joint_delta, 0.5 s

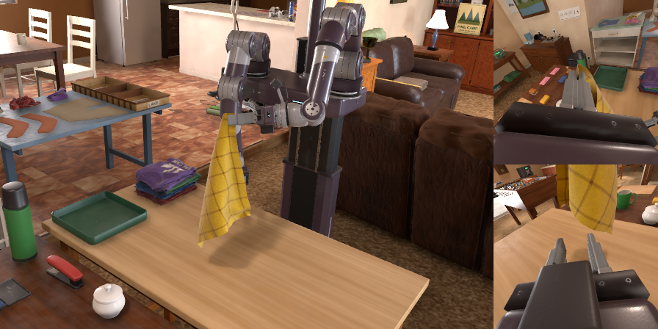R joints -19 80 56 63 -21 -97 -6, 413 16 985, 75 64 -17, 64 -77 -1, 38. L joints 14 22 56 70 -82 -73 -173, 555 97 1292, 50 -85 -18, -82 -40 -41, 2. Torso joints 977. Base. Camera 1546 858 1711, -75 -53 -40, -60 80 5

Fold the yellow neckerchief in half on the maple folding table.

L492470495521492553517498
